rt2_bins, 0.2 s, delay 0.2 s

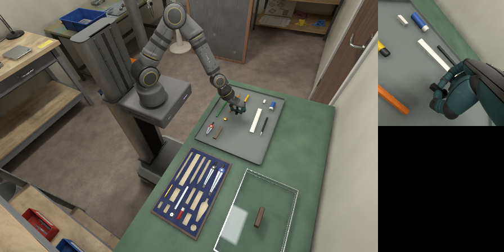R 451 162 36, 0 0 -100, 100 1 0, 0, tips 15 29 90, 16 46 92, 6 38 54. Base. Camera 628 -493 799, -37 49 -79, 87 49 -11

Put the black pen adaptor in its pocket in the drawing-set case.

0 123 89 128 128 128 127 254 128 128 128 128 128 128 128 128 128 128 128 128
